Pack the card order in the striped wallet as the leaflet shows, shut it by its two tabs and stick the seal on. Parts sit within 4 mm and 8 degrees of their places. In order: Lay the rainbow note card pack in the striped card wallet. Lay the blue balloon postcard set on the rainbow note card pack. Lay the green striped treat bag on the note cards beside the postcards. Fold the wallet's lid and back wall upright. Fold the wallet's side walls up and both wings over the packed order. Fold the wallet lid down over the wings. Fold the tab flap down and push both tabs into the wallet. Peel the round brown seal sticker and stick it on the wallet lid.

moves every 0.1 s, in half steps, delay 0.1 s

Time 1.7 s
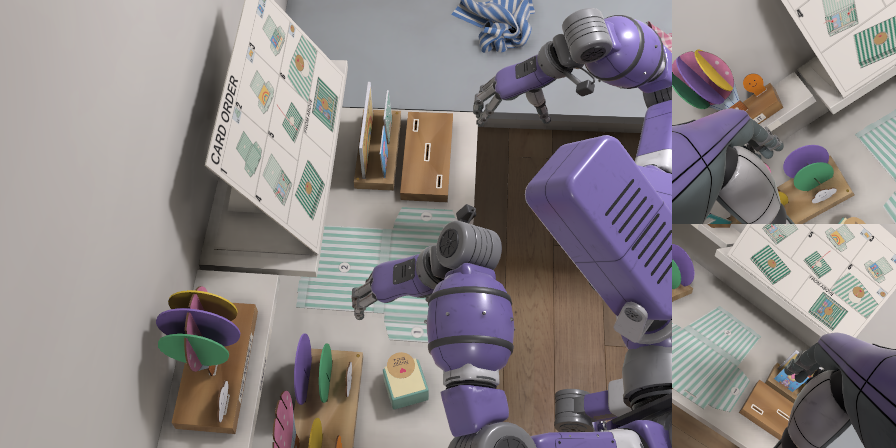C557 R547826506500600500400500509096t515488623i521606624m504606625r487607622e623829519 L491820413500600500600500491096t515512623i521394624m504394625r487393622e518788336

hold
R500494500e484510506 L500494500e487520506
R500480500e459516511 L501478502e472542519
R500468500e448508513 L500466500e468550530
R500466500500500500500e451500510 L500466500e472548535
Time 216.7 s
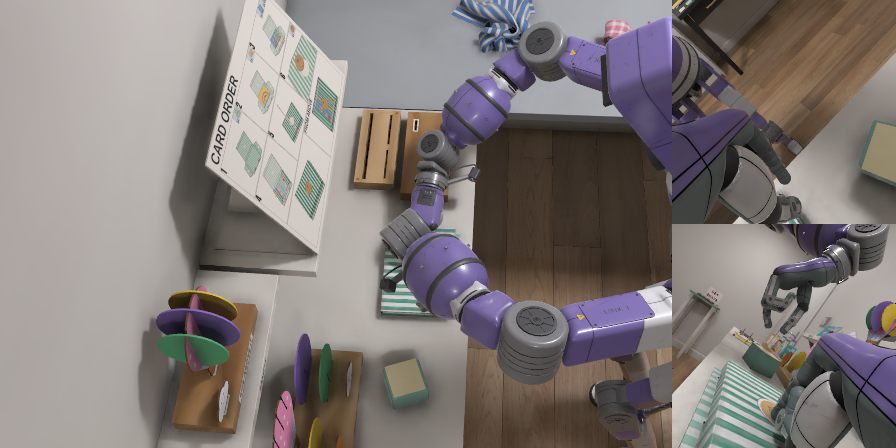C557 R504891473483577438479436426000t521544580i518545624m506544574r490540566e570836554 L506871433476597509410474534007t515469624i515439625m506456574r490460566e538803385

R500512500
R500506500
R500494500i499501500
R492492503
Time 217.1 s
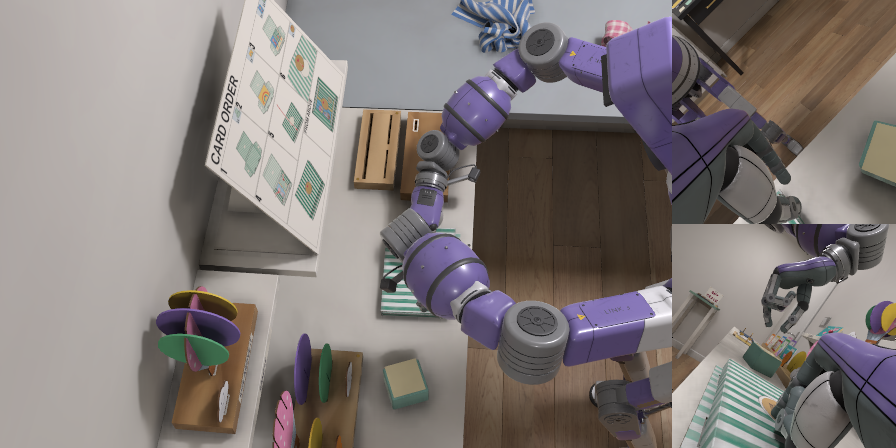C557 R504891473483577438479436426000t521544580i518546624m506544574r490540566e570836554 L506871433476597509410474534007t515469624i515439625m506456574r490460566e538803385

R481494506
R483504506i500501500
R493514505
R498516502
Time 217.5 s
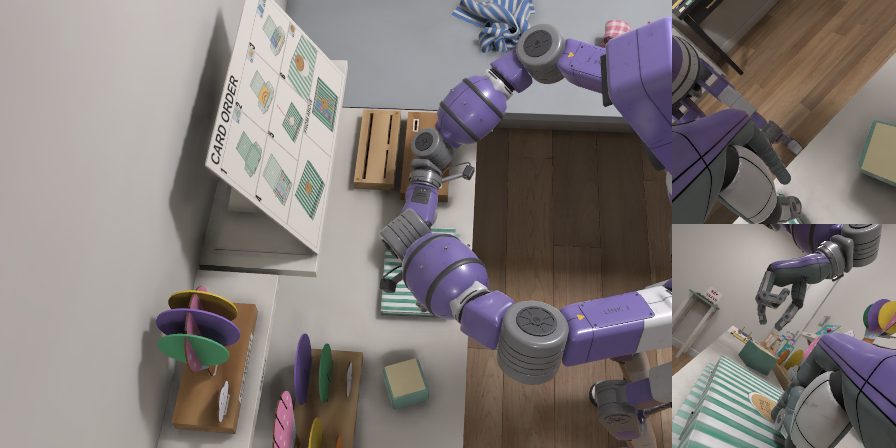C557 R501892475483577438479436426000t521544580i518546624m506544574r490540566e569837553 L506871433476597509410474534007t515469624i515439625m506456574r490460566e538803385

R500512502
R500504500
R500494500i500501500
R492492497
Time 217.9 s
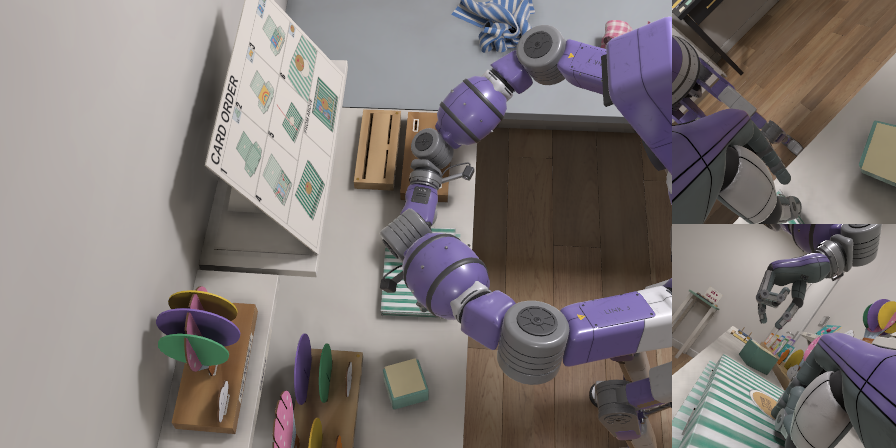C557 R501891475483577438479436426000t521544580i518546624m506544574r490540566e569837553 L506871433476597509410474534007t515469624i515439625m506456574r490460566e538803385

R479494493
R481504492i500501500
R492514497
R500516502
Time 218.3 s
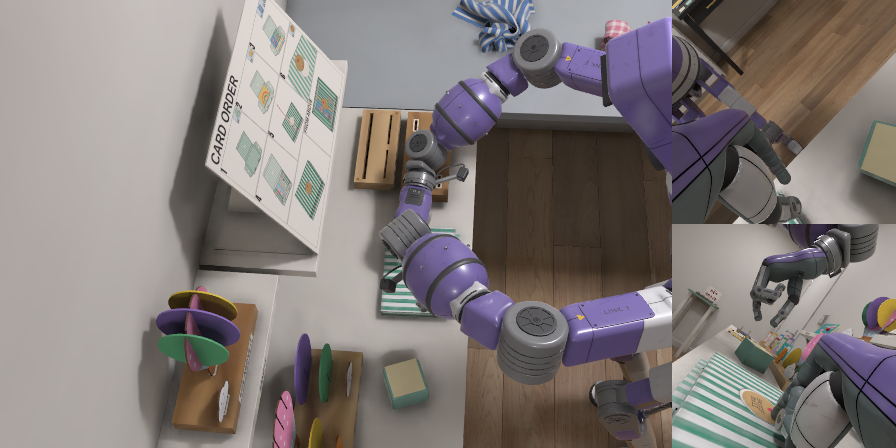C557 R498891474483577438479436426000t521544580i518545624m506544574r490540566e567837551 L506871433476597509410474534007t515469624i515439625m506456574r490460566e538803385

R500512502
R500512500
R500512500i499501500
hold
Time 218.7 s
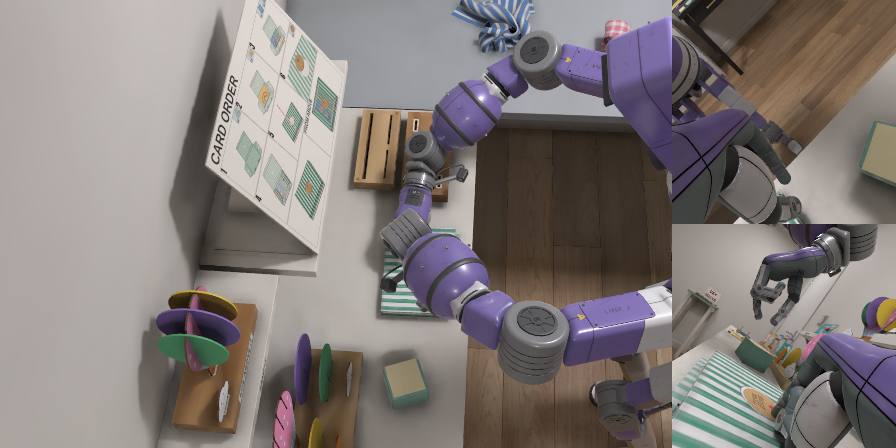C557 R498892474483576438479435426000t521544580i517546624m506544574r490540566e567838550 L506871433476597509410474534007t515469624i515439625m506456574r490460566e538803385

hold
R500500500
R500486500i499501500
R502470504502500500500
R506456513504500500500i500501500e509460521
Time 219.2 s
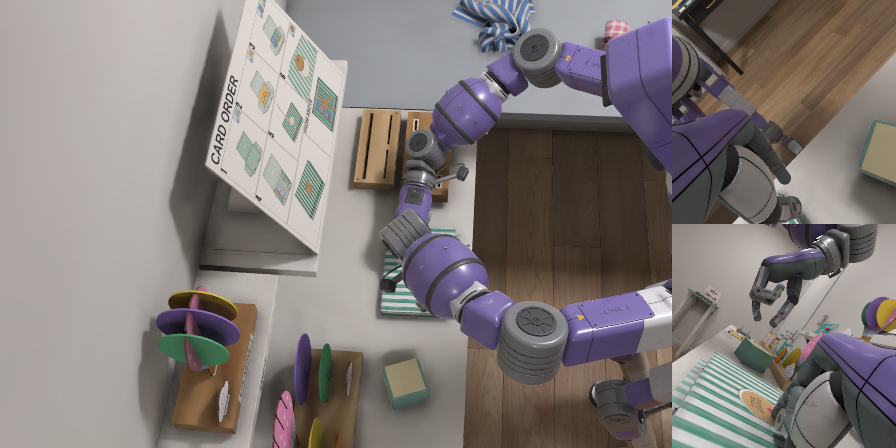C557 R498890474483577438479436426000t521544580i518546624m506544574r490540566e567837551 L506871433476597509410474534007t515469624i515439625m506456574r490460566e538803384

R516452534508500497500e516446532
R527448555512500497500e529434543
R535442572516500496500i500501500
R538440576517498494500
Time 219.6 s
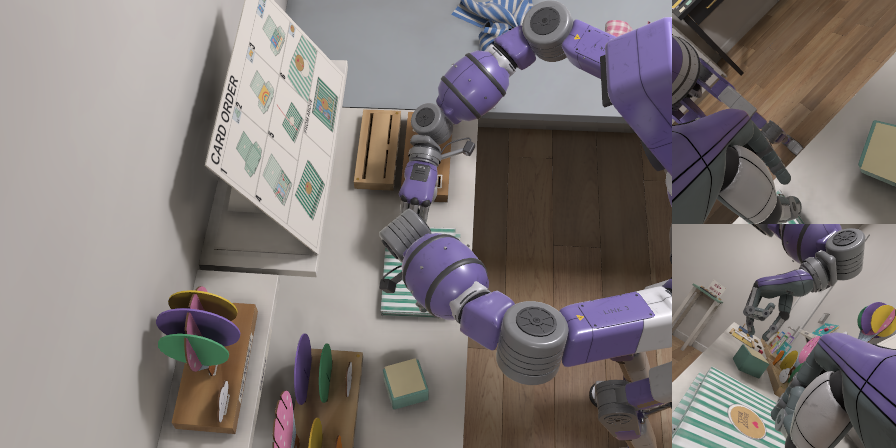C557 R503878485484582445478443421000t521544580i518545623m506544574r490540566e573822560 L506871433476597509410474534007t515469624i515439625m506456574r490460566e538803384

R537444574517498494500
R534450566515500494500i500501500
R524462549513500494500
R514476529508498497500
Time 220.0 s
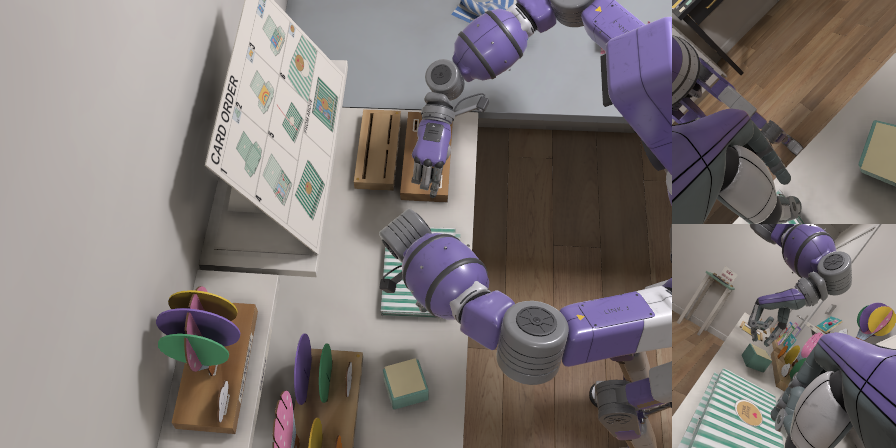C557 R510868499487588454476452416000t521544580i518545623m506544574r490540566e582812566 L506871433476597509410474534007t515469624i515439625m506456574r490460566e538803385

R506490513
hold
hold
hold
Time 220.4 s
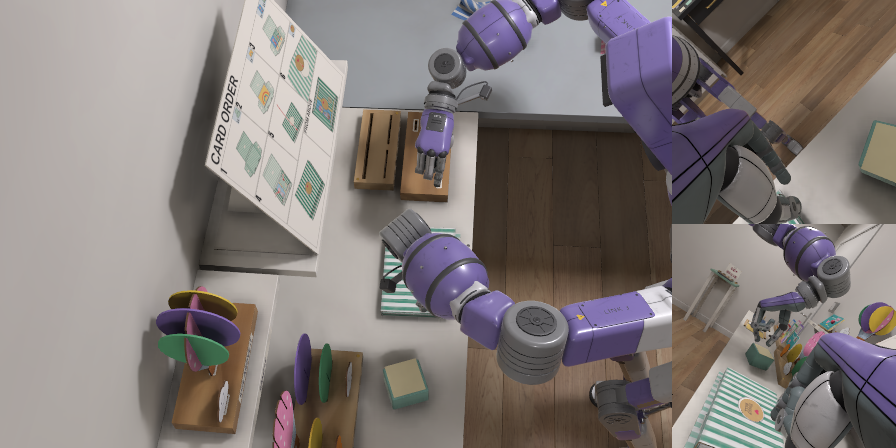C557 R511866501488589456476454414000t521543580i518545623m506544574r490540566e584809568 L506871433476597509410474534007t515469624i515439625m506456574r490460566e538803384

hold
hold
hold
hold
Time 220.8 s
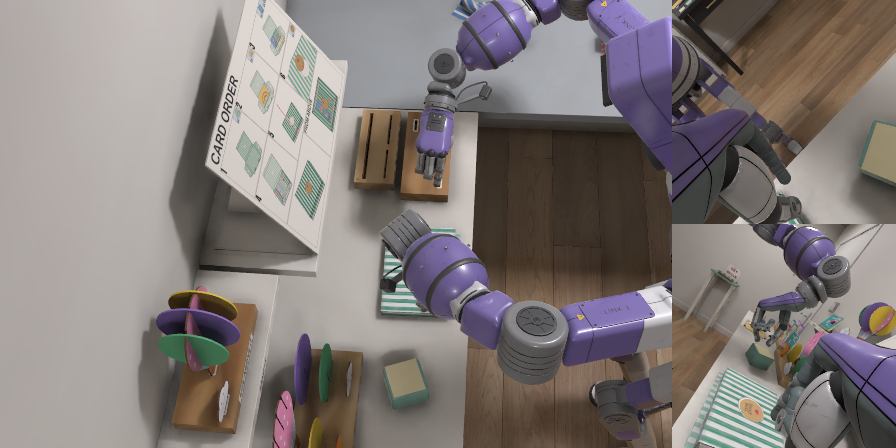C557 R511866501488589456476454414000t521543580i518545623m506544574r490540566e584809568 L506871433476597509410474534007t515469624i515439625m506456574r490460566e538803385

hold
hold
hold
hold
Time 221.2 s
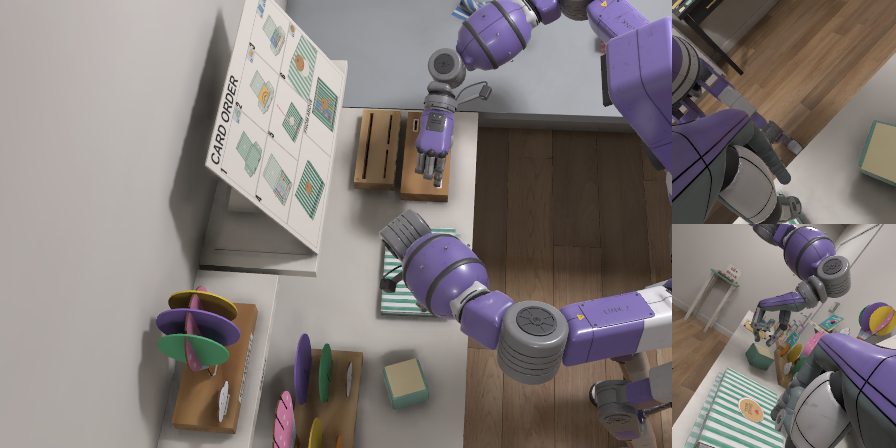C557 R511866501488589456476454414000t521543580i518545623m506544574r490540566e584809568 L506871433476597509410474534007t515469624i515439625m506456574r490460566e538803385

done
